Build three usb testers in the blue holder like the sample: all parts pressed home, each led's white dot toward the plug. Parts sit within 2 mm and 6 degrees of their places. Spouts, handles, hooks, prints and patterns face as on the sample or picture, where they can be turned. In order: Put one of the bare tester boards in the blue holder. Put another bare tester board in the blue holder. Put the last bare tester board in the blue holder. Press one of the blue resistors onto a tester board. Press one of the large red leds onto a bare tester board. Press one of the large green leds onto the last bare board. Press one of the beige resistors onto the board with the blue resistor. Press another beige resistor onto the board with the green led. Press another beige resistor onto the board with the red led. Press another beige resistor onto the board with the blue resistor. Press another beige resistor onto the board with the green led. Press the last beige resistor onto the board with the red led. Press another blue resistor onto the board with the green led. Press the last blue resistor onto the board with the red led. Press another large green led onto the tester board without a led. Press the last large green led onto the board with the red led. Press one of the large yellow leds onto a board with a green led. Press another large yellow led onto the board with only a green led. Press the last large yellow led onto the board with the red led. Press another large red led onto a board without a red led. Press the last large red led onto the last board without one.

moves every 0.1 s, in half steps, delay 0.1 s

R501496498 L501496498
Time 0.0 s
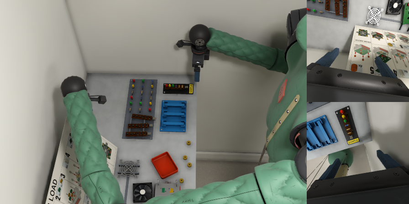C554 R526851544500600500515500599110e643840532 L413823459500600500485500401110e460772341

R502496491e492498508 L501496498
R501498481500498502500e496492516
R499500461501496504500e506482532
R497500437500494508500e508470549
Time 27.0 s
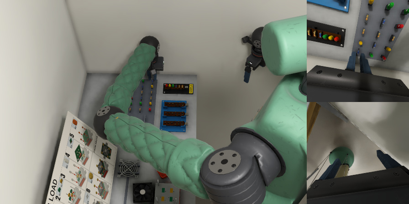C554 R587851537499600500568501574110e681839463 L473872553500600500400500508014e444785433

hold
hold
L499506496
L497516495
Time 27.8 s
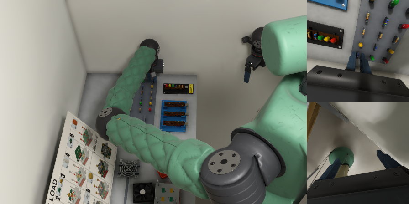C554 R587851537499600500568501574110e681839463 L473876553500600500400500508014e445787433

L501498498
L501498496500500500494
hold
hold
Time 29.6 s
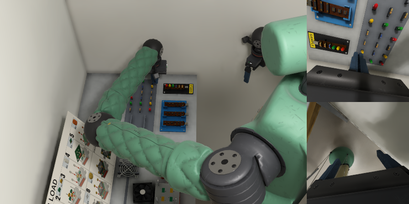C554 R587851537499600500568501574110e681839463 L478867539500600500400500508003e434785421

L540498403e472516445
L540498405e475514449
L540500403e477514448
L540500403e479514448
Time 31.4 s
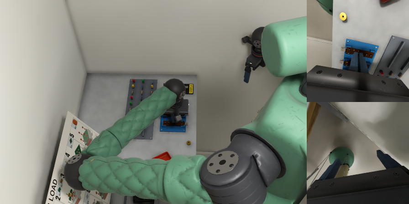C554 R587851537499600500568501574110e680839463 L498871491500600500400500508003e422794393

hold
hold
L499502496
L501508496
L501508498
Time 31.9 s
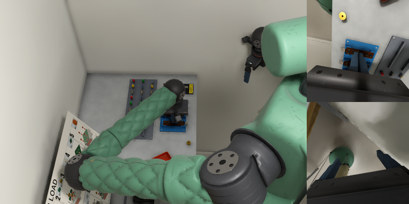C554 R587851537499600500568501574110e680839463 L498872491500600500400500508003e422794393

L500506498e502498508
L500506498
L500506498
hold
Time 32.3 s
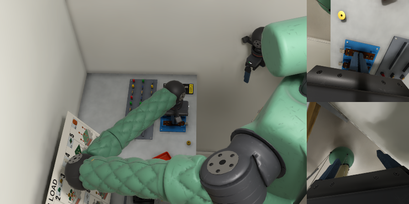C554 R587851537499600500568501574110e680839463 L498874491500600500400500508003e423794393

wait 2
L500504498
L500510498
L500512498
L500510498
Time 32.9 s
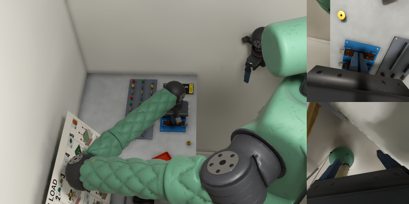C554 R587851537499600500568501574110e680839463 L498874491500600500400500508003e423795393

L500506498
L500502498
L500500498
hold
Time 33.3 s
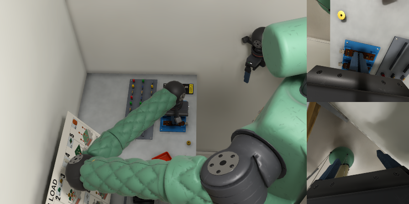C554 R587852537499600500568501574110e680839464 L498874491500600499400500508003e423795393

hold
L501500498502500500511
L501498498
hold
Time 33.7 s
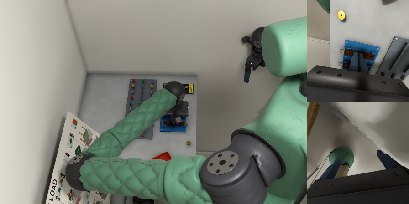C554 R587851537499600500568501574110e680839464 L498874491500600500400500508014e423795393

L500496498
L500488498
L500478498
L493472506
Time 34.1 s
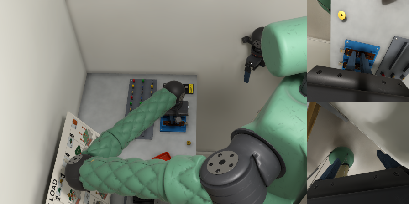C554 R587851537499600500568501574110e680839463 L498872491500600500400500508014e422794393

L485474516500500502504
L471480534
L457486552500500500500e502480532
L445490569e506478540
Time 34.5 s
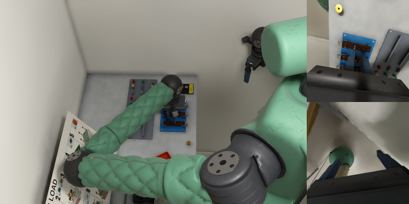C554 R587851537499600500568501574110e680839463 L493869497500600500400500508018e422792395

L439494577e511482545
L438496582e514486548
L437496580e517488549
L439496577e521488552
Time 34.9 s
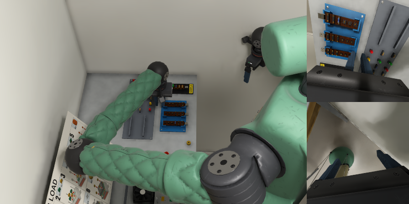C554 R587852537499600500568501574110e680839463 L480868514500600500400500508018e423787403

L437496580e526488555
L437496580e530488561
L437498580e534490562
L437498580e539490564
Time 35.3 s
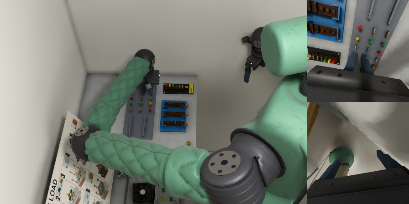C554 R587851537499600500568501574110e681839463 L467868532500600500400500508018e428784414

L441500577e544490569
L444506572
L451512560
L467514541
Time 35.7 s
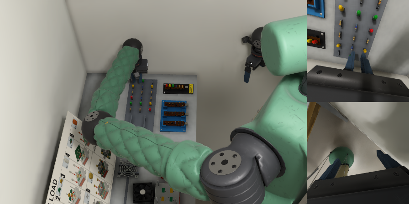C554 R587851537499600500568501574110e681839463 L453870551500600500400501508018e438782429

L479510524
L492504508
hold
hold
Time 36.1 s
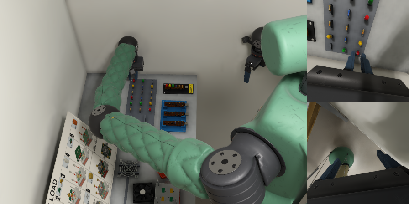C554 R587851537499600500568501574110e681839463 L450872554500600500400500508018e441782432

hold
L500506498
L500512500
L500516498
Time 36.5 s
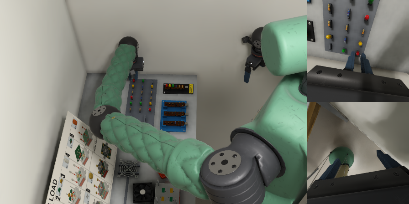C554 R587851537499600500568501574110e681839463 L450874554500600500400500508018e442783432

L500512498
L501508496
L501502496
hold
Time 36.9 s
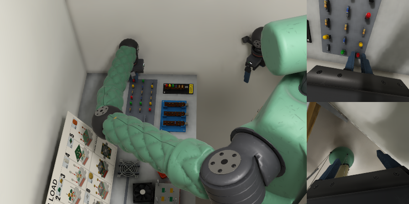C554 R587851537499600500568501574110e681839463 L450876554500600500400500508018e443784432

L500498498500500500492
hold
L501496496500500500494
L501496496500500500496
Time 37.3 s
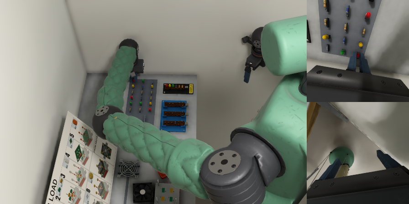C554 R587851537499600500568501574110e681839463 L450876554500600500400500508010e443784433

hold
L500496498500500500497
L499494496500500500497
L501482496500500500497
L501468496500500500497
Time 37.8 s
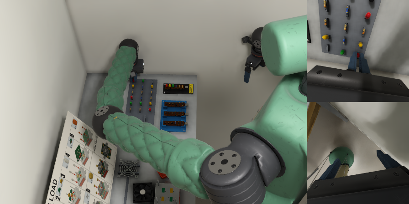C554 R587851537499600500568501574110e681839463 L450876554500600500400500508009e442784432

L508460490500500500497e493482504
L518460481500500500497
L533470467500500500497
L547482451500500500497
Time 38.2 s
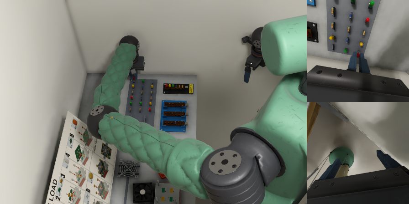C554 R587851537499600500568501574110e681839463 L452869553500600500400500508009e439781430

L562490441500500500497
L570494433500500500497e481514466
L571498431500500498497e483512467
L573498428500500498497e485514467
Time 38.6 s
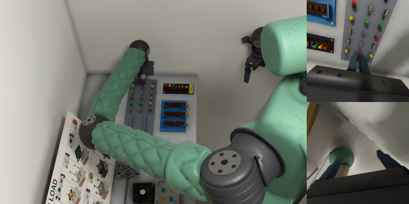C554 R587851537499600500568501574110e681839463 L464867541499600500400499508009e432783422

L569498431500498500497e491518471
L569500431500500500497e494520475
L564504436500500498497e499520478
L555506447500500498497e502518485
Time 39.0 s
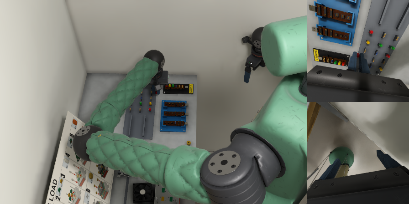C554 R587851537499600500568501574110e681839463 L481868524500600501400499508009e428787412

L536506462500500500497
L524506473500500500497
L511502487500500498497
L505500495498500499497
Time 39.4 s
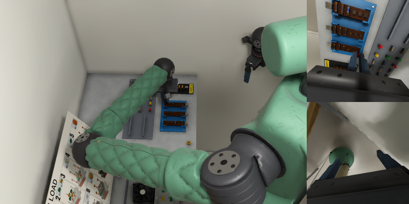C554 R587851537499600500568501574110e681839463 L489869517500600501400500508009e428789409

L500496498498500500497
L501496498500500500497
L500498498
L500506498
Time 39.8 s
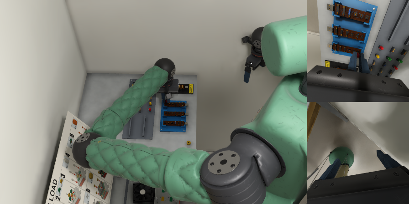C554 R587851537499600500568501574110e681839463 L489870517500600500400500508009e428789409

L500510498
L500512498
L500510498
L500508498
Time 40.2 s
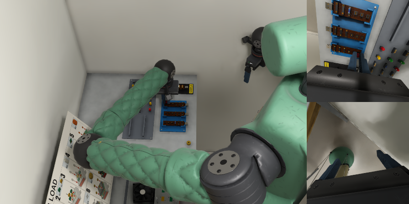C554 R587851537499600500568501574110e681839463 L489872517500600500400500508009e429790409

L500506498
hold
L501498496
hold
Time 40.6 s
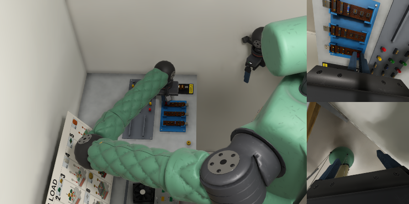C554 R587851537499600500568501574110e681839463 L489874518500600500400500508009e429791409

hold
L500504498
L500510498
hold
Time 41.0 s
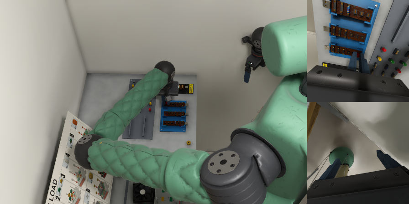C554 R587851537499600500568501574110e681839463 L489874518500600500400500508009e429791409

hold
L501504496
L501498496
hold
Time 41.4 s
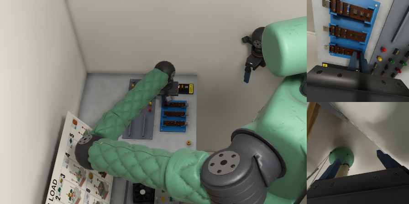C554 R587852537499600500568501574110e680839463 L489874517500600500400500508009e429791409

hold
hold
L501498498500502500510
L500498498
hold
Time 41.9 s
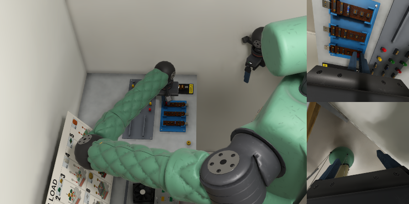C554 R587851537499600500568501574110e681839463 L489874517500600500400500508009e429791409

hold
hold
hold
L501492496
L501482496
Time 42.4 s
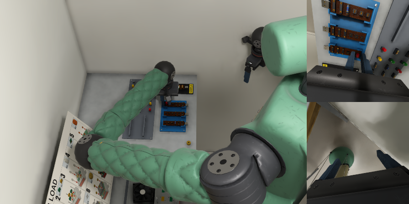C554 R587851537499600500568501574110e681839463 L489874517500600500400500508019e429791409

L497474503
L490474511
L478476526e504482524
L466482544e508482533
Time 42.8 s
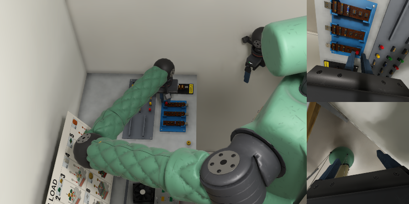C554 R587851537499600500568501574110e681839463 L487870519500600500400500508019e429789411

L452488562e517484543
L444496572e525488549
L439496579e533486556
L437500580e537488559
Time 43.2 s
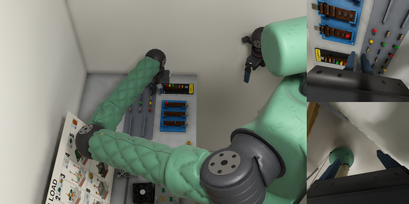C554 R587851537499600500568501574110e680839463 L478868532500600499400501508019e431786418

L442504574e544494559
L450510564e545496557
L459512550502500501500
L473510532
